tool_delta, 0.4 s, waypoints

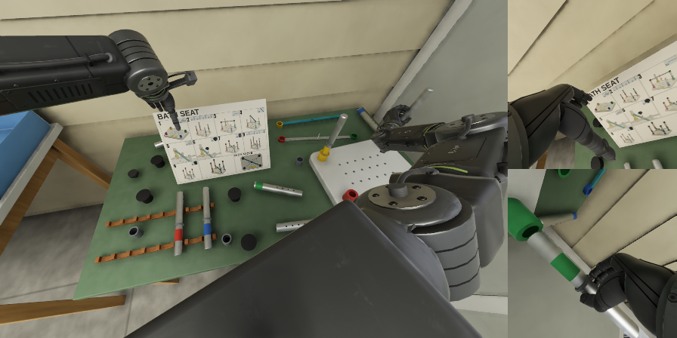R 618 450 569, 97 -5 25, -25 6 97, 18, tips 13 23 104, 19 54 105, 3 53 105, -11 54 102, -23 50 92. L -228 308 391, 0 100 0, 49 0 -87, 81, tips 13 10 103, 18 -89 104, 3 -90 105, -11 -90 102, -24 -88 86. Base. Camera 652, 0 82 57, 100 0 0

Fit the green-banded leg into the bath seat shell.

R516501498500498501485t501528489i499487495m500492497r501496498l500500500 L500500500 B500500500
